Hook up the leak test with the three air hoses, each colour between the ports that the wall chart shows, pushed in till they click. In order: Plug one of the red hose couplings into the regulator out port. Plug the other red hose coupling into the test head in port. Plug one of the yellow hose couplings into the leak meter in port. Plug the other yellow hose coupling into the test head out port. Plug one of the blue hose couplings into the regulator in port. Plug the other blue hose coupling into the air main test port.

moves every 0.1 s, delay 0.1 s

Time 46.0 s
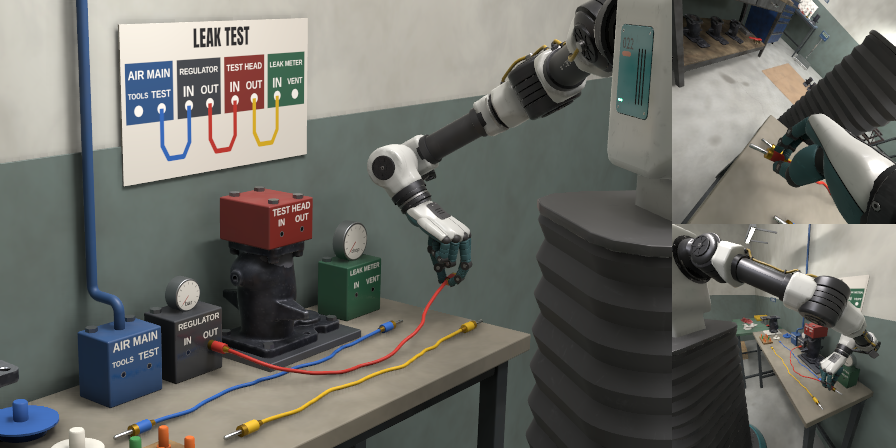C513 R551626720507600498586493449008t515534624i524556626m507556626r490542556l478542551e585539710

R475460472497483501500
R474469469496482505500
R475478468495482507500
R476483468494483509500
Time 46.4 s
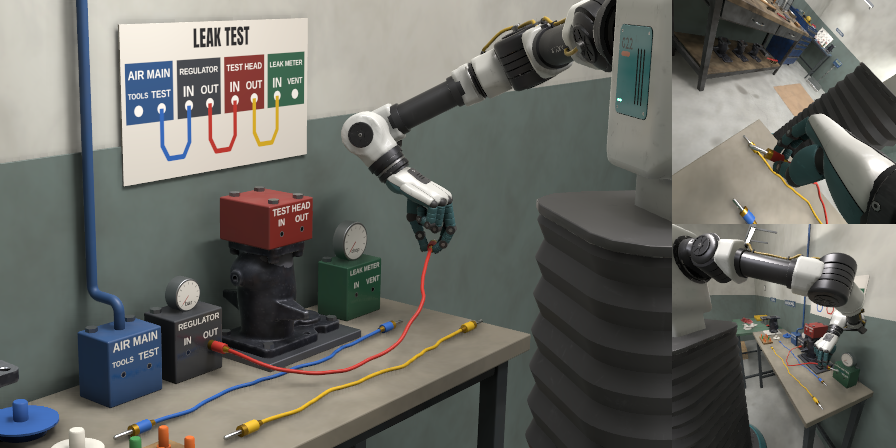C513 R541612709506600496596493472008t515534624i524556626m507556626r490542556l478542551e581532711

R477486468494484510500
R478488470494485510500
R478490470494485511500
R478491471495485511500
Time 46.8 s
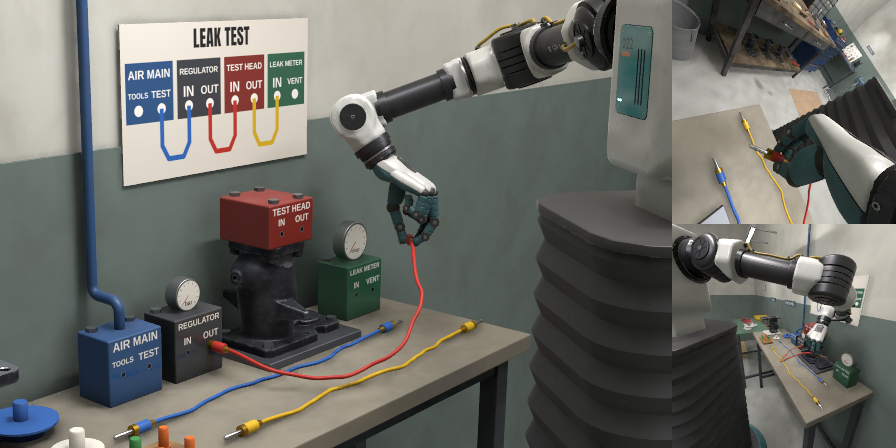C513 R531607696494599488600505494008t515534624i524556626m507556626r490542556l478542551e580535710

R479491471495485512500
R479492471495485512500
R479493472495485512500
R478493471495485512500
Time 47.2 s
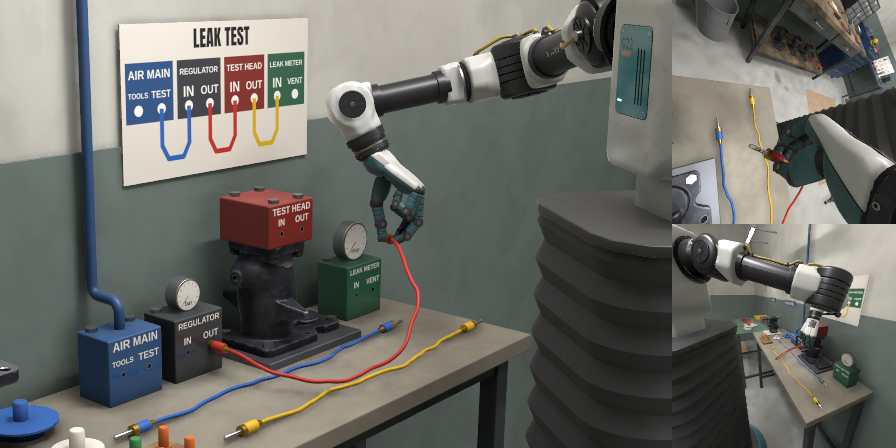C513 R522604685482596479597521514008t515534624i524556626m507556626r490542556l478542551e579540708

R479494472496485512500
R478494472496485512500
R477495472497485513500
R477495472497486513500
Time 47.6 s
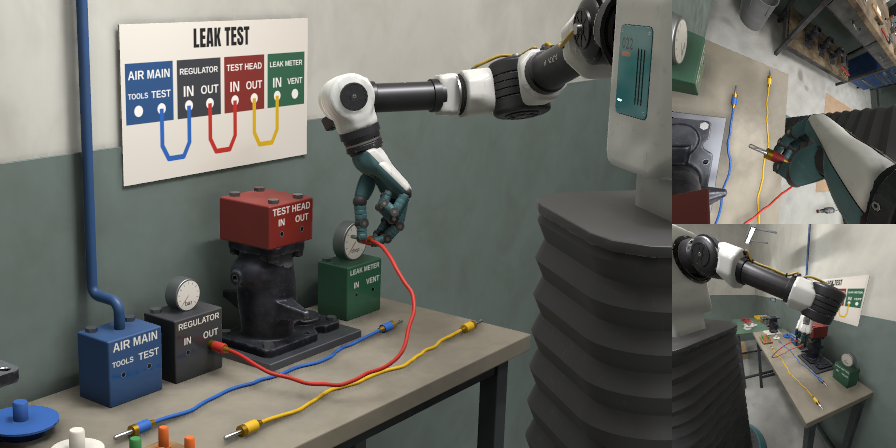C513 R513602673472591468587538531008t515534624i524556626m507556626r490542556l478542551e576549704

R477495470497485512500
R476494470498485512500
R476494473499486511500
R477494477499488510500
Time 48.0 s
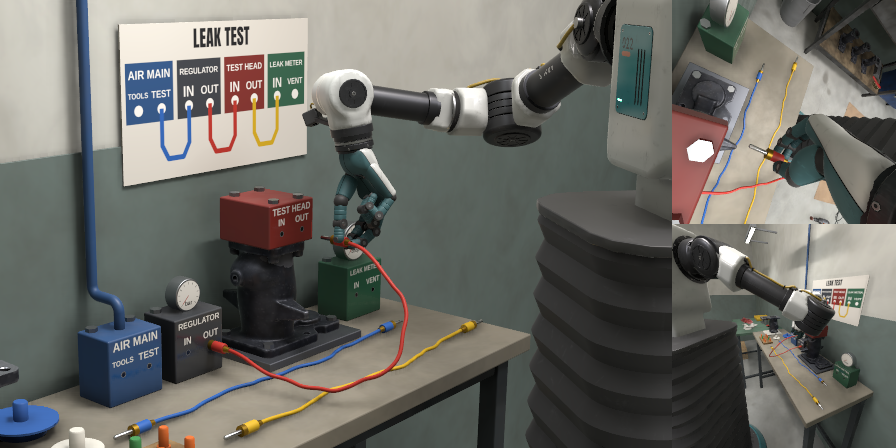C513 R504600662465584459571553546008t515534624i524556626m507556626r490542556l478542551e571559698

R480496489499493507500
R484498501500497503500
R490499506
R495499504
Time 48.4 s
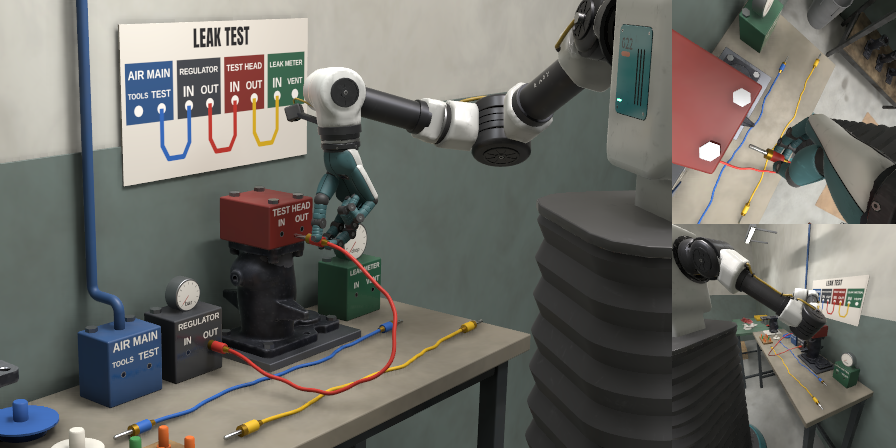C513 R496599658463581455563558552008t515534624i524556626m507556626r490542556l478542551e568562694

R498498501
hold
R500498499
hold
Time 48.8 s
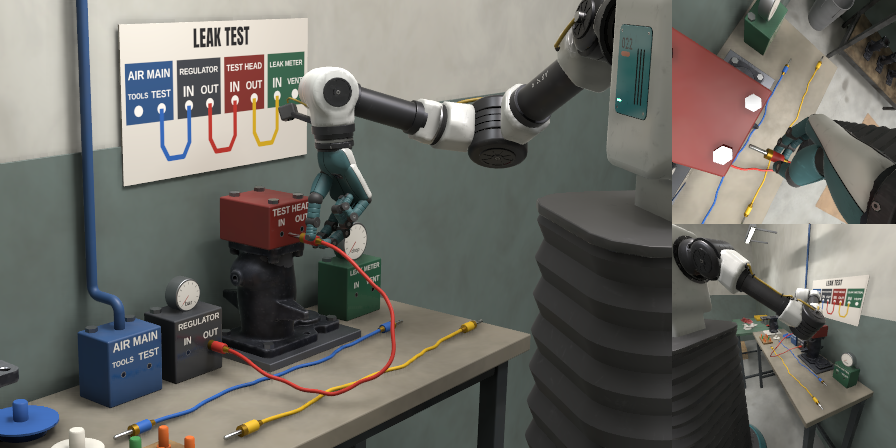C513 R495599659463581455563558552008t515534624i524556626m507556626r490542556l478542551e567562694

hold
hold
hold
R501499499
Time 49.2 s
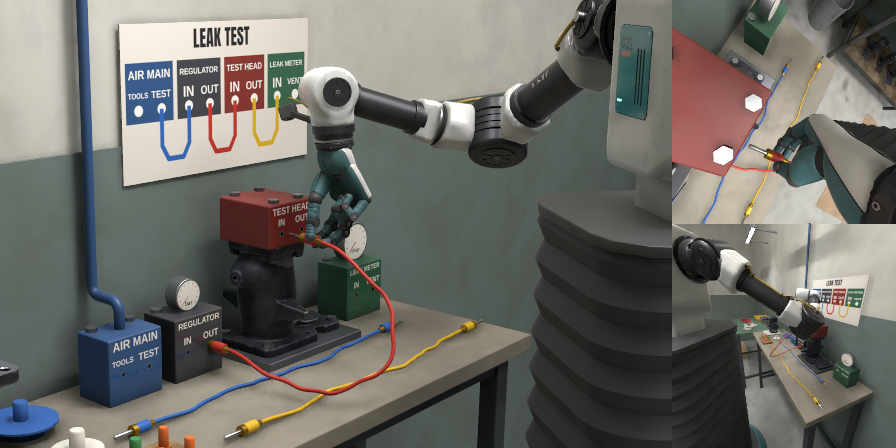C513 R495599659463581455563558552008t515534624i524556626m507556626r490542556l478542551e567562694

hold
R501499499
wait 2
R499498501
R497498503499500499500
R496498504499499499500
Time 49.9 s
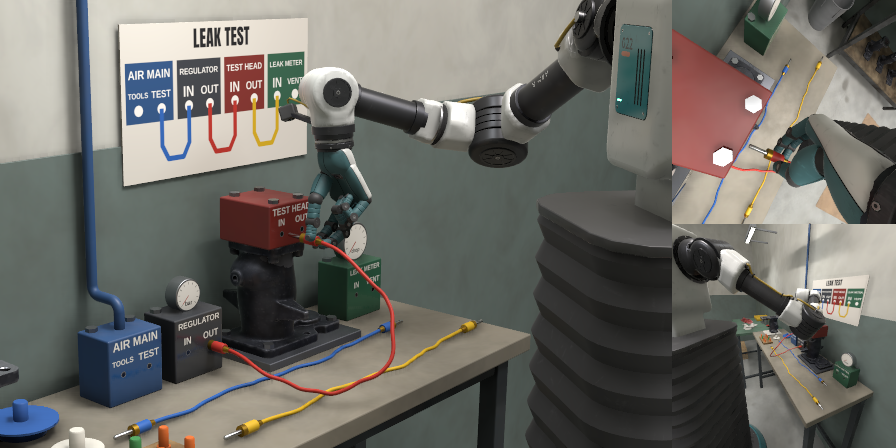C513 R495599660463581455563558552008t515534624i524556626m507556626r490542556l478542551e567562694

R496499504
R495499503
R495498503
R496498502
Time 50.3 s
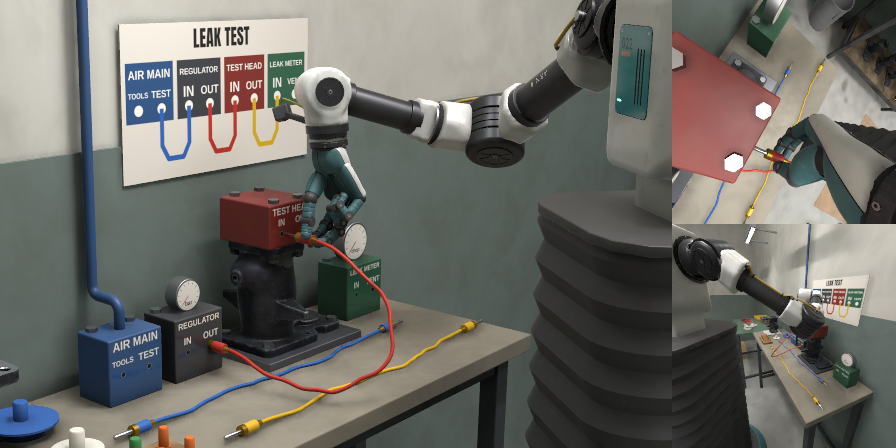C513 R493599662464581454563558552008t515534624i524556626m507556626r490542556l478542551e566562693

R497498502
R497499502
hold
R499498500
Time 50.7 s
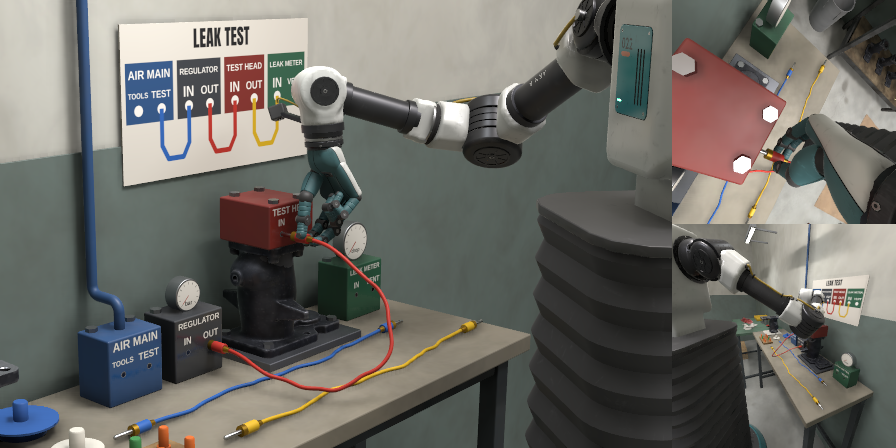C513 R491600663464581454563558552008t515534624i524556626m507556626r490542556l478542551e565562693

hold
hold
hold
R498498501
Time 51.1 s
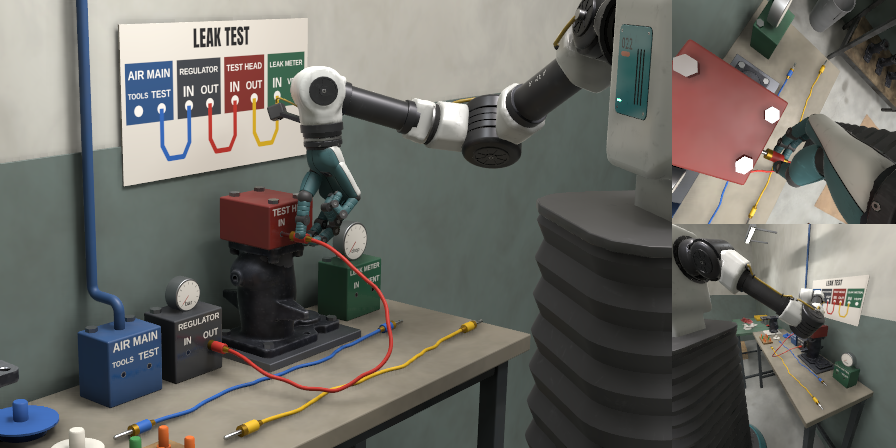C513 R491599663464581454563558552008t515534624i524556626m507556626r490542556l478542551e565562693

R495498503
R494499504
R494499504
R493498506
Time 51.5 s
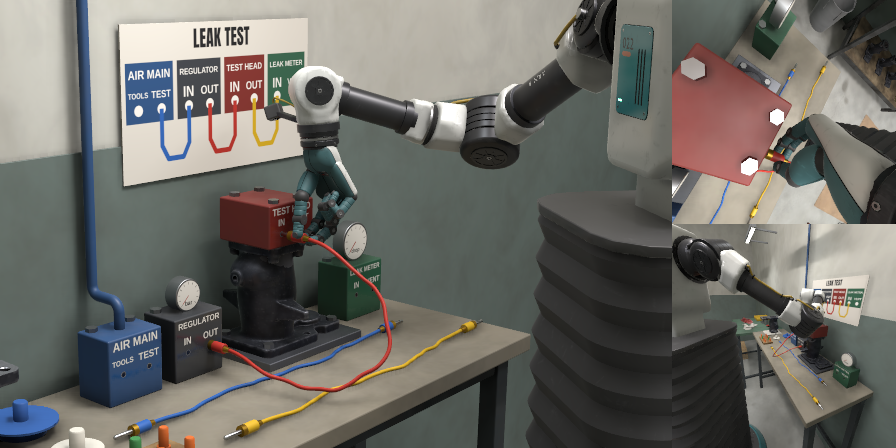C513 R489599664464581453563558552008t514534624i524556626m507556626r490542556l478542551e564562692

R493498506
R493498506
R492499507
R490499507
